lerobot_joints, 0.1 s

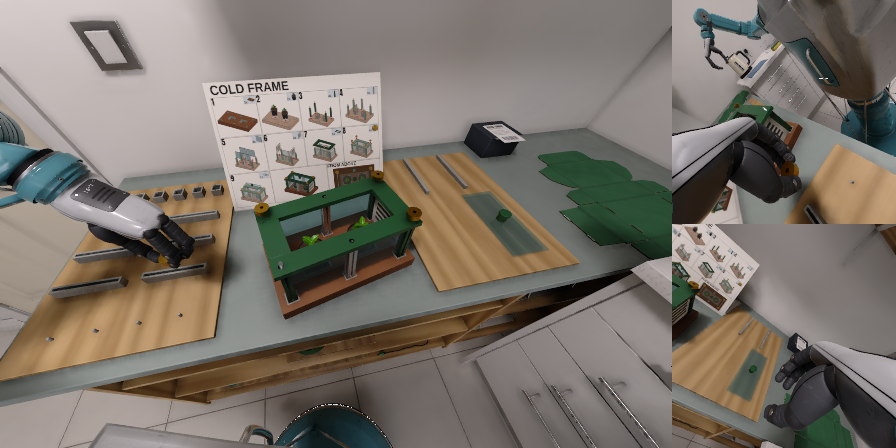R joints 91 83 -33 114 92 -99 24, 433 -410 1113, 0 0 -100, 100 9 0, 33, tips 15 23 125, 24 71 125, 6 71 125. L joints 88 89 -64 127 124 -75 -51, 356 291 958, 1 1 -100, -4 100 1, 18, tips 16 -29 124, 24 -61 125, 7 -63 126. Torso joints 205. Base. Head 6 49. Camera 190 8 1255, 66 7 -75, 10 -100 0
{"right_j1.pos": 90.9, "right_j2.pos": 83.0, "right_j3.pos": -32.6, "right_j4.pos": 113.7, "right_j5.pos": 91.7, "right_j6.pos": -98.7, "right_j7.pos": 24.0, "right_grip.pos": 35, "right_thumb_x.pos": 15.2, "right_thumb_y.pos": 22.7, "right_thumb_z.pos": 124.6, "right_index_x.pos": 24.0, "right_index_y.pos": 70.9, "right_index_z.pos": 125.4, "right_middle_x.pos": 6.3, "right_middle_y.pos": 70.8, "right_middle_z.pos": 125.1, "left_j1.pos": 88.3, "left_j2.pos": 89.3, "left_j3.pos": -64.3, "left_j4.pos": 127.1, "left_j5.pos": 124.3, "left_j6.pos": -74.6, "left_j7.pos": -51.4, "left_grip.pos": 18, "left_thumb_x.pos": 15.7, "left_thumb_y.pos": -29.3, "left_thumb_z.pos": 124.0, "left_index_x.pos": 23.9, "left_index_y.pos": -60.8, "left_index_z.pos": 125.1, "left_middle_x.pos": 6.7, "left_middle_y.pos": -62.9, "left_middle_z.pos": 125.6, "t1.pos": 205.3, "forward.pos": 0.0, "left.pos": 0.0, "turn_left.pos": 0.0, "pan.pos": 5.7, "tilt.pos": 48.8}

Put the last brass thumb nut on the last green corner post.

{"right_j1.pos": 90.8, "right_j2.pos": 83.1, "right_j3.pos": -32.6, "right_j4.pos": 113.7, "right_j5.pos": 91.8, "right_j6.pos": -98.5, "right_j7.pos": 24.0, "right_grip.pos": 34, "right_thumb_x.pos": 15.1, "right_thumb_y.pos": 23.3, "right_thumb_z.pos": 124.6, "right_index_x.pos": 24.0, "right_index_y.pos": 71.1, "right_index_z.pos": 125.5, "right_middle_x.pos": 6.8, "right_middle_y.pos": 70.8, "right_middle_z.pos": 125.1, "left_j1.pos": 91.3, "left_j2.pos": 80.6, "left_j3.pos": -63.4, "left_j4.pos": 130.8, "left_j5.pos": 121.8, "left_j6.pos": -73.4, "left_j7.pos": -40.7, "left_grip.pos": 3, "left_thumb_x.pos": 15.7, "left_thumb_y.pos": -41.3, "left_thumb_z.pos": 121.0, "left_index_x.pos": 22.8, "left_index_y.pos": -55.3, "left_index_z.pos": 123.4, "left_middle_x.pos": 6.1, "left_middle_y.pos": -55.3, "left_middle_z.pos": 122.8, "t1.pos": 205.6, "forward.pos": -0.1, "left.pos": -0.3, "turn_left.pos": 0.0, "pan.pos": 5.8, "tilt.pos": 48.6}
